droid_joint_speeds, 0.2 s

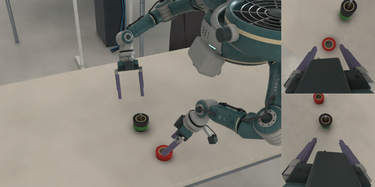R joints 26 58 -44 89 95 -61 -71, 329 -209 86, 10 56 -82, 98 -18 0, 80. L joints 55 49 -99 120 32 -49 40, 294 83 67, 32 -36 -88, -75 -66 0, 80. Torso joints 574. Camera 700 816 918, -30 -74 -60, -93 37 0

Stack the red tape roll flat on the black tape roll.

[0.00, 0.05, 0.06, -0.14, 0.12, -0.08, -0.19, 0.00, -0.07, -0.05, -0.02, -0.12, -0.10, 0.18, -0.07, 0.00, 0.000]
